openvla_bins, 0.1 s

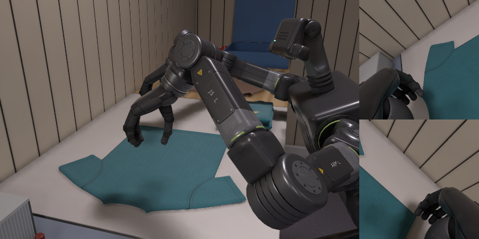R -76 -56 1122, 1 92 38, -99 -6 16, 42, tips 15 19 124, 21 76 125, 4 77 125, -12 76 122, -28 78 109. L -63 43 764, 1 93 38, 99 5 -16, 42, tips 15 -20 124, 21 -76 125, 4 -77 125, -12 -76 122, -27 -78 109. Base. Camera 479, -1 -93 -38

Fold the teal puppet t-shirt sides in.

124 130 130 128 128 128 104 128 130 128 128 128 128 128 131 128 128 128 128 128 128 128 114 130 138 128 130 128 100 128 126 128 128 128 128 128 126 128 128 128 128 128 128 128 128 128 128
